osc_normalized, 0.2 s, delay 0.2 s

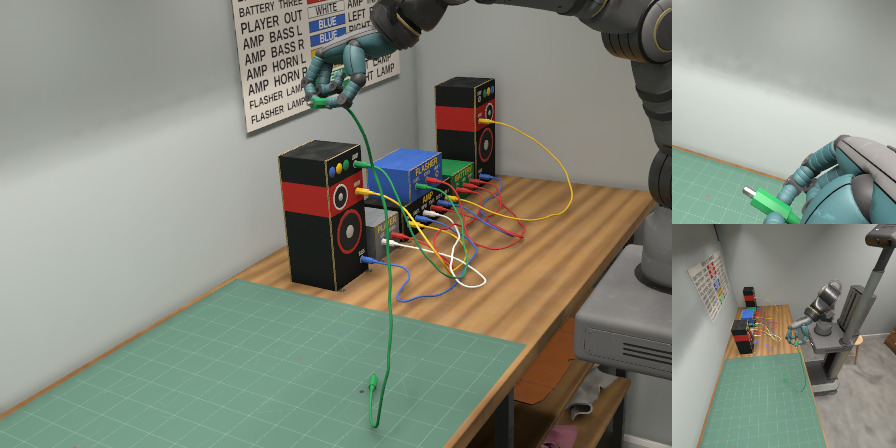R 402 448 451, 13 51 -85, 98 -19 4, 3, tips 16 28 90, 16 48 93, 5 38 54. Base. Camera -137 1224 664, 53 -77 -35, -84 -54 -7

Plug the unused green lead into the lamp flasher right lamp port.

[0.000, 0.000, 0.000, 0.000, 0.000, 0.000, 1.00, 0.000, 0.000, 0.000, 0.000, 0.000, 0.000, 0.000, 0.000, 0.000, 0.000, 0.000, 0.000]
